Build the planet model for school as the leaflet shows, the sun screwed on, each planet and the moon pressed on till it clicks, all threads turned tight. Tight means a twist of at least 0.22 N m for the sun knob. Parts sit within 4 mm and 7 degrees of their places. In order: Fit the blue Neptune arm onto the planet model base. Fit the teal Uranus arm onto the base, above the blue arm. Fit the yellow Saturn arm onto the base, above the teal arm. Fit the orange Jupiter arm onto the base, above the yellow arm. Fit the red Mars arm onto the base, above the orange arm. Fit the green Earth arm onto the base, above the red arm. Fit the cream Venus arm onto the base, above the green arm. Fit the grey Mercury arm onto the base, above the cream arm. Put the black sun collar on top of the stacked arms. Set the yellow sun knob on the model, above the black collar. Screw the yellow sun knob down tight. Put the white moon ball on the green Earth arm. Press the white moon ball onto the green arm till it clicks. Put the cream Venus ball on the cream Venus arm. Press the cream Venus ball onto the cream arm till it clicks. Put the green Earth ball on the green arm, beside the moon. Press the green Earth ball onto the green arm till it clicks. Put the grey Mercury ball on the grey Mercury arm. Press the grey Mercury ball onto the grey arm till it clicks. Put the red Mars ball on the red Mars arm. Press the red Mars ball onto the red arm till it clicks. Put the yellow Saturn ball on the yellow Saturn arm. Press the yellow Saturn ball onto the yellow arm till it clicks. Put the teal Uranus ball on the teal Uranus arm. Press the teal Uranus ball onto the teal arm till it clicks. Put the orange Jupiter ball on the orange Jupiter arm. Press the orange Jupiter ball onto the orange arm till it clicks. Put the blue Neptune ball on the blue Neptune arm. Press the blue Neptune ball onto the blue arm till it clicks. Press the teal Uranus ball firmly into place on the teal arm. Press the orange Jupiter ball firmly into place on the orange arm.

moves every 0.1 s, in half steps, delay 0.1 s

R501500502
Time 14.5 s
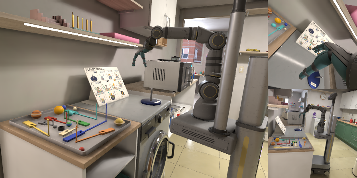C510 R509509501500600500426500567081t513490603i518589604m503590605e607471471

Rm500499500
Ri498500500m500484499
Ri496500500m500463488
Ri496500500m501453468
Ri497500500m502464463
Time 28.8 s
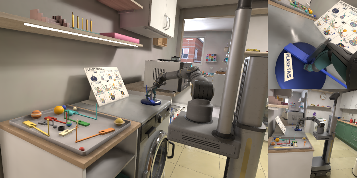C510 R538578572503597476401500485025t513513605i512565606m506536562e603519524

R499410498
R499394498t500502500i500498500
R493386496502500499500t500505500i500494500
R485388490504498501500t500506500i500493500
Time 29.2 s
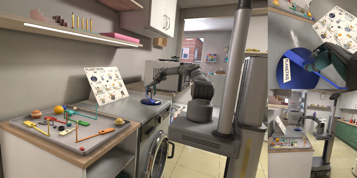C510 R538564571503597476401500485024t513514605i512565606m506536562e602512522

R462404473509492502500t500511500i500493500
R438426454513486503500t500505500i500493500
R407452431519480503500t500504500i501493500e486460479
R384474413526474505500t500504500
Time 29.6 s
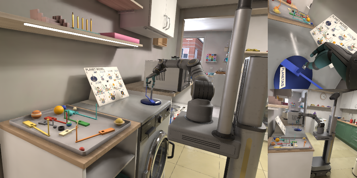C510 R532550567503598482402500481011t513522605i512556606m506536562e599505519

R368490399531470508500t500503499i501495499
R360496394532468510500t500500499i500499500
R357500391532468512500t500502500
R357500391531468515500
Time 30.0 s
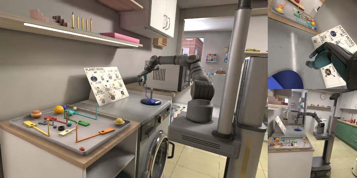C510 R512547552501600498406500466007t513525604i513551605m506536562e594499515

R357500391531468517500
R360500392529468517500
R358500393530468519500
R360502392530468519500
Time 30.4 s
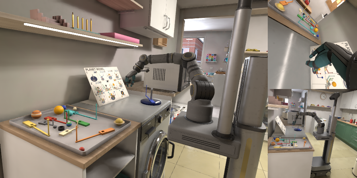C510 R489548536492599514414500450005t513526605i513552606m506536562e584497513

R358502395528468521500e413514486
R360502394527468522500
R358500395525468524500
R360502394525468524500
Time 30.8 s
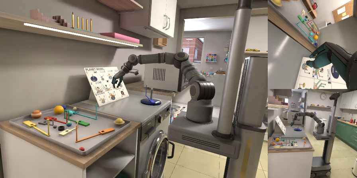C510 R466548519478594526424500435005t513527605i513552606m506536562e569500510

R361504396526468526500
R361506396524468527500
R364518402522470527500
R372536406519470526500
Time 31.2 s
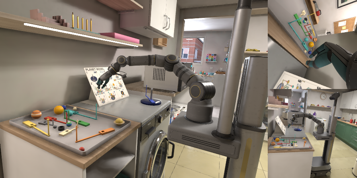C510 R443548503461586533436500423005t513527605i513552606m506536562e553506503

R385564417517474524500
R398590428514476523500
R419604445511482518500
R440608460510488514500
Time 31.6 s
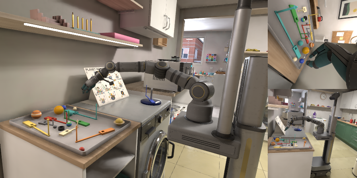C510 R425557489445577533449500414005t513527605i513552606m506536562e539520494

R463590477506492509500
R480566489
R493540496
R498520501501500502500
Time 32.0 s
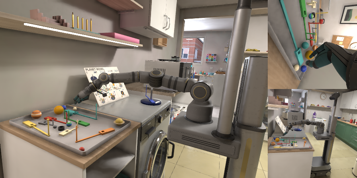C510 R418571485440573533453501412005t513527605i513552606m506536562e534529490

hold
hold
hold
hold
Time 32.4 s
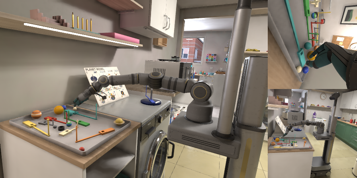C510 R418573485440573533453501412005t513527605i513552606m506536562e534529490

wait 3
R502500501
hold
R502498501
R502498501
hold
hold
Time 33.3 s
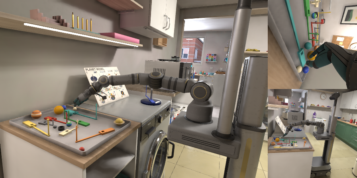C510 R418573485440573533453501412005t513527605i513552606m506536562e535529490

R502510501
R502522499
R502536499
R502542499
R502538499498498501500
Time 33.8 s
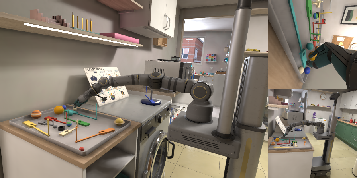C510 R418576485440573533453501412005t513527605i513552606m506536562e535531491

R502530499
R507516502
R515508500500500500500
R521502503
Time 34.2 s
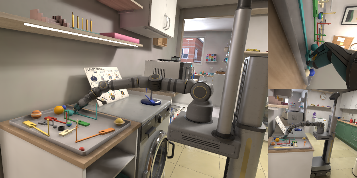C510 R419581485439573532453500412005t513527605i513552606m506536562e535533492

R523500502
R518500504i500499499
R511498501
R504486499
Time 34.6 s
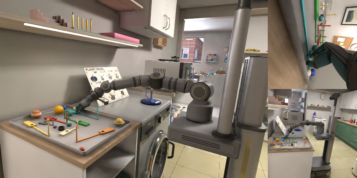C510 R422581485440573532453500412005t513527605i513552605m506537562e537530496

R499476498t500497500i500503500
R496474493t500492500i500509500
R494482487t500489500i500512500
R493488483
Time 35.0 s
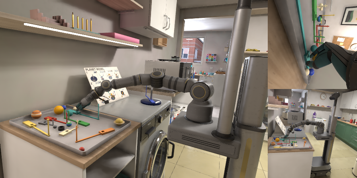C510 R422578484440573532453500412012t513522605i513557605m506537562e537528495

R495494483
R496496486
hold
hold
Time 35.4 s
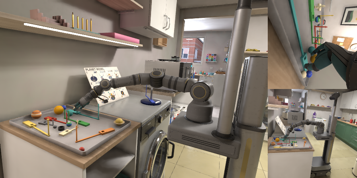C510 R421577482440573532453500412022t513516605i513564605m506537562e536528493

hold
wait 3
R501500502
R499504502
R499510502500502500500
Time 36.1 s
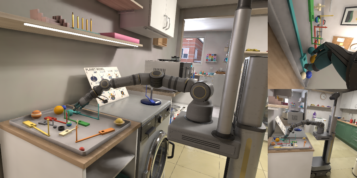C510 R420578481440573532453500412022t513515605i513564605m506537562e536528493

R499516502
R499520502
R501520502t500504500i500498500
R501518502t500506500i500496500
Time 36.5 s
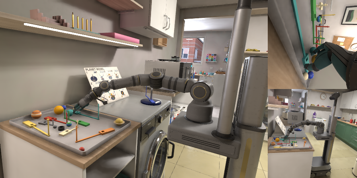C510 R420581482440573533452500412022t513516605i513564605m506537562e536530493

R502514501
Rt500505500i500496500
Rt500499500i500496500
Rt500499500
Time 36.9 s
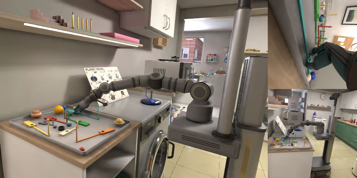C510 R420582482440573533452500412015t513520605i513559605m506537562e536531493

Rt500504499
Rt501512497i501491498m500500498
Rt502518495i502485496m500500497
Ri502484495
R500498500t501517495i502483495m500500497
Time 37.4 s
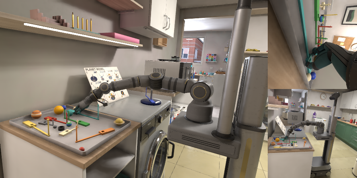C510 R420582482440573533452500412012t513523604i513558605m506537560e536531493

R500492500
R500484500m500500497
R501466502
R503444503498502501500e506476507
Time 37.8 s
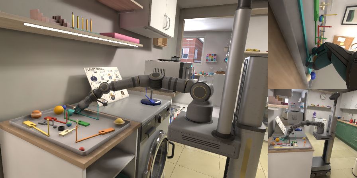C510 R420581482440573533452500412012t513522604i512557605m506537557e536530493

R512420505498506501500m500500498
R527400509498512501500
R550390516500520500500
R575386526500530500500m500501498
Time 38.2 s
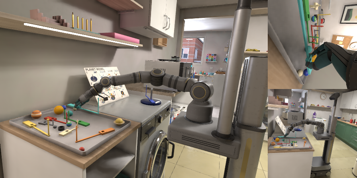C510 R422569482441573534449499414012t513522604i512557605m506537554e540519495

R598396534499540498500
R615412542499550498500
R627436551499558498500
R636458559499564498500
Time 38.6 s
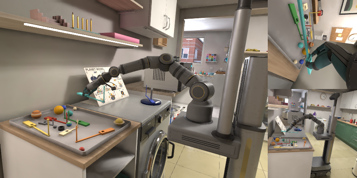C510 R437553487449573546432500426013t513522604i512557605m506538553e554492490

R634474570499570498500
R626482578498574501500e562428366
R607484585498576501500
R586486589499576502500
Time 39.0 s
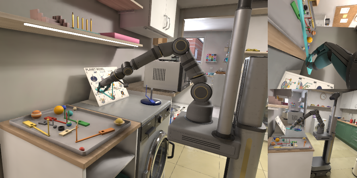C510 R458550498470573561410501456013t513522604i512557605m506538553e565478469

R573490595501576502500
R569494596502576501500
R577496602502576499500
R589496609502578499500
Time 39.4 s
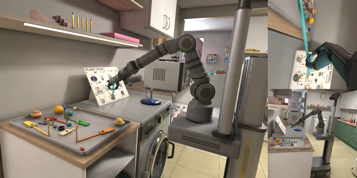C510 R471549513496574567400499495013t513522604i512557605m506538553e566477464

R606496617501582498500
R622494625501584498500
R637494627501586498500
R651492625499588498500
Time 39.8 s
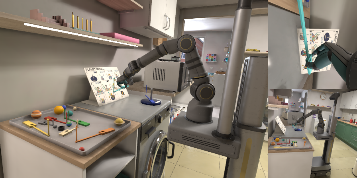C510 R489548531525574562408500538013t513522604i512557605m506538553e567477466

R662492618499588498500
R670490610499590498500
R661492608501588498500
R642494615501588498500
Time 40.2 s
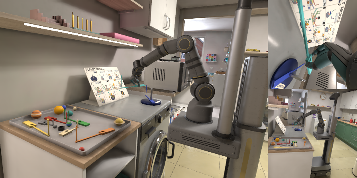C510 R515547549551574543436500577013t513522604i512557605m506538553e567477469

R611498613501580498500
R585506604499568498500
R558512580499550498500
R539516552499532498500
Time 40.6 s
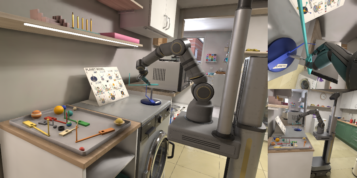C510 R534547566565574518473500596013t513522604i512557605m506538553e559483477

R520514530500518500500
hold
R503504505
R501502502502500499500
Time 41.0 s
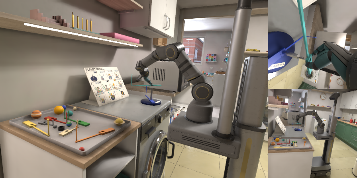C510 R537549570567574510484501599013t513522604i512557605m506538553e556486481

R501500502
hold
hold
hold
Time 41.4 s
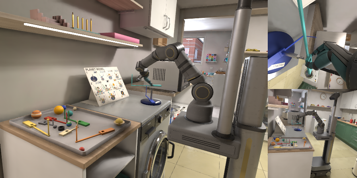C510 R537549571567573511484500599013t513522604i512557605m506538553e556486480

R500504500
R500508500498500501500
R502520499
R502528499498498501500
R502538499498498501500
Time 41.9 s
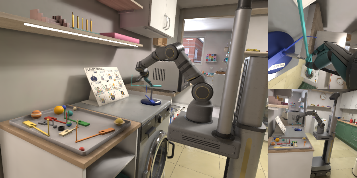C510 R538551570567573510484501599013t513522604i512557605m506538553e556487481

R500546500
R500556500
R500564500
R500576500
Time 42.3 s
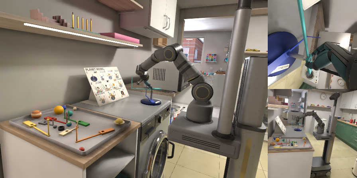C510 R538558570567574511483501599013t513522604i512557605m506538553e553489482

R501582502
R501582502
R502574501t500513497i502488497
R502556501t500505499i501496499
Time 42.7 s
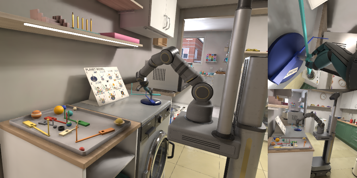C510 R537571570567573510483501599013t512522604i512557605m506538553e548494483

R502538501t500499500i500501500
R500522500t500499500i500502500
Rt500498500i500502500
Rt500498500i500502500
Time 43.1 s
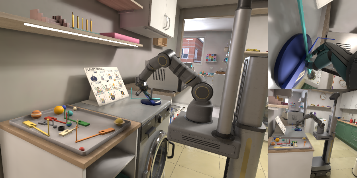C510 R538577570567574510483501599016t513520604i513559605m506538553e547497484

R500500500t500494500i500505500m500500501
Rt500494500m500499505
hold
Rm500500505
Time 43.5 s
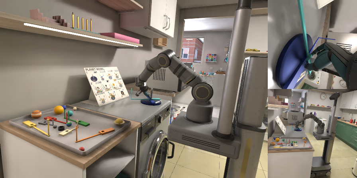C510 R538577570567574511483501599023t512515604i513564605m506537555e547497484

Ri500501500m499500505
R501498502
R501490502m500500503
R501476502
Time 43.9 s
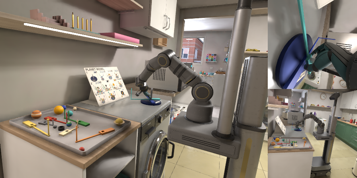C510 R538577570567574511483501599025t512514604i513565605m505537561e547497484

R500454500m500500501
R500430500
R500408500
R502392501
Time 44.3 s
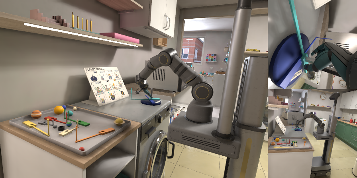C510 R537570570567574511483501599025t512514604i513565605m505537562e550492483

R501392502
R500400500
R500422500
R502446499
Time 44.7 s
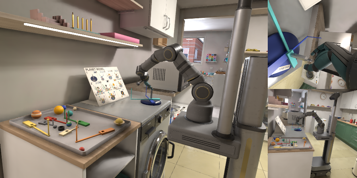C510 R538553570567574511483501599025t512514604i513565605m505537562e556487480

R500468500
hold
hold
hold
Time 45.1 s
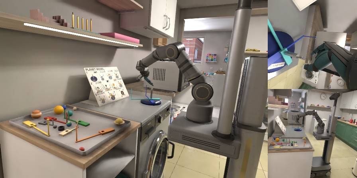C510 R538548570567574511483501599025t512514604i513565605m505537562e557486480

R501500502
hold
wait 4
R498502501 B500502500
B500507500
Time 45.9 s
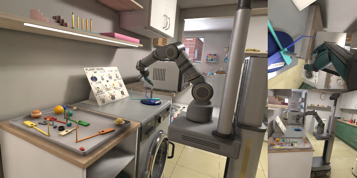C510 R538548570567574510483501599025t512514604i513565605m505537562e557486480

R498500501 B501514500
B501522500
B501530500
B502537500
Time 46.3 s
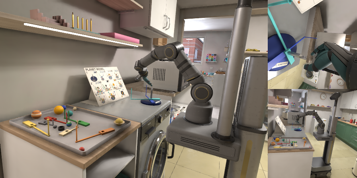C510 R533548563567574510483501599025t512514604i513565605m505537562e552486473

B502544500
B502550500
B503556500
B503561501
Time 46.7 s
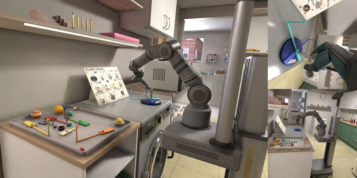C510 R523548546567574510483501599025t512514604i513565605m505537562e542486456

B503565501
B503569500
B504572500
B504574500
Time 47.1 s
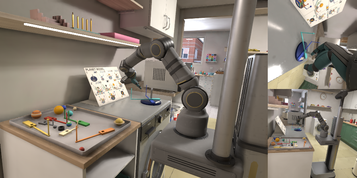C510 R508548522567574511483501599025t512514604i513565605m505537562e527486432

B504576500
B503576500
B503576500
B503575500
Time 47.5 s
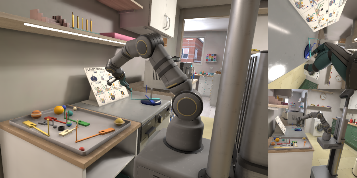C510 R492548495567574511483501599025t512514604i513565605m505537562e511486405

B504573500
B504570500
B503566500
B503562501
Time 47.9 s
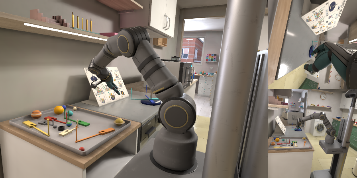C510 R477548470567574511483501599025t512514604i513565605m505537562e496486380

R502500501 B503557501
B502552500
B502545500
B502539500
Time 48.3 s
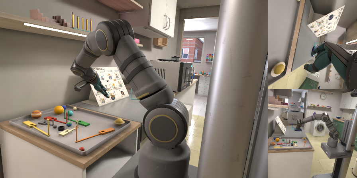C510 R465548451567574511483501599025t512514604i513565605m505537562e485486362

B502532500
B501524500
B501516500
B500508500
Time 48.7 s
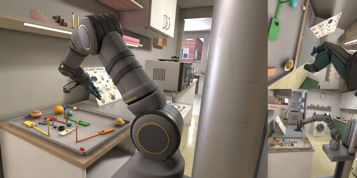C510 R460548442567574511483501599025t512514604i513565605m505537562e479486352

hold
hold
hold
hold
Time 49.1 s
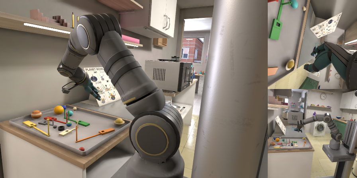C510 R460548442567574511483501599025t512514604i513565605m505537562e479486352

R487502499500504506500
R470506497498510515500
R438514493497518528500
R410522488497528542500t500501500
R380530484498536556500
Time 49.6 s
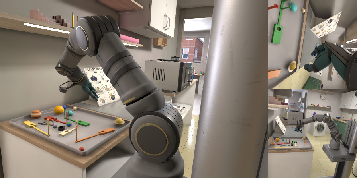C510 R454549441560579506489501599025t512514604i513565605m505537562e476489354

R358536479499542568500
R345540477505546575500i500499500
R340542474510548576500i500500501
R340544472516550576500i500499500
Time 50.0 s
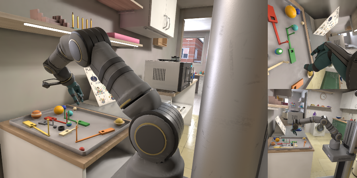C510 R431556438529596497512500599024t512514604i513565605m505537562e470497358

R340544472520550575500
R341546469526548574500
R345548470529546571500
R362548472528542561500
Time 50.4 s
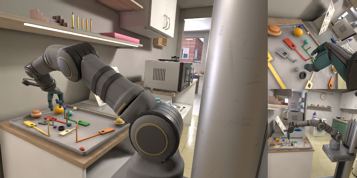C510 R404563434489599505538499592023t512514604i513564605m505537562e462508357

R386548476525534549500
R421542483519524534500
R452534490514514521500
R476520496
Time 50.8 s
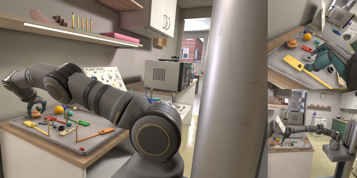C510 R386570430467592522555500584023t512514604i513564605m505537562e456521356

R489510499503502505500
hold
hold
hold
